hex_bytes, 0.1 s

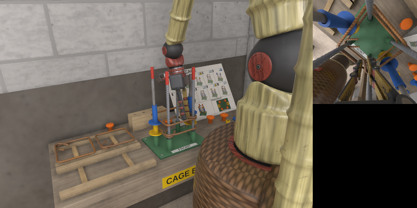R 99 369 848, 14 98 -15, 29 10 95, 16. Base. Camera 518, -2 35 94, 100 5 0

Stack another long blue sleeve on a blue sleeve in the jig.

7C97D36C0800800800E11800800800
